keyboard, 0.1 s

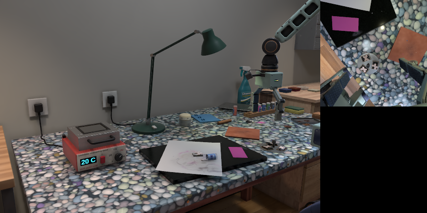R 434 294 1103, 1 100 0, -27 0 96, 138. Base. Camera 1176, 0 22 97, 100 0 0

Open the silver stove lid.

B -1 10 0.1
